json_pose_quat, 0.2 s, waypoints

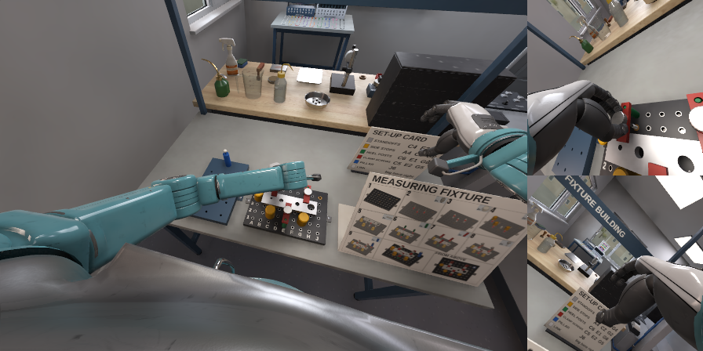R 501 -269 384, 56 0 -83, 83 0 56, 65, tips 15 6 125, 24 87 125, 7 87 126. L 471 64 97, 0 0 -100, -80 -60 0, 22, tips 16 -28 124, 24 -65 125, 6 -65 125. Base. Head 14 53. Camera 96 17 661, 58 15 -80, 25 -97 0
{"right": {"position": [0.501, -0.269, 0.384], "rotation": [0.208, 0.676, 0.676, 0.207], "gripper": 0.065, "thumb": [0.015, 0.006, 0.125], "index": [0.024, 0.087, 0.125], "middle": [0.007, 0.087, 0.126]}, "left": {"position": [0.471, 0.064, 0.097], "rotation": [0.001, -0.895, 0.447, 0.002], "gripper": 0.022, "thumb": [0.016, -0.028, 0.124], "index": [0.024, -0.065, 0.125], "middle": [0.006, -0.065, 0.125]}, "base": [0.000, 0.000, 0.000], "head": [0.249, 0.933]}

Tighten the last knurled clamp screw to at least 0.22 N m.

{"right": {"position": [0.502, -0.269, 0.384], "rotation": [0.204, 0.677, 0.677, 0.203], "gripper": 0.066, "index": [0.024, 0.086, 0.125]}, "left": {"position": [0.472, 0.065, 0.098], "rotation": [0.001, -0.763, 0.647, 0.001], "gripper": 0.008, "thumb": [0.017, -0.044, 0.119], "index": [0.023, -0.058, 0.123], "middle": [0.006, -0.057, 0.122]}, "base": [0.000, 0.000, 0.001]}
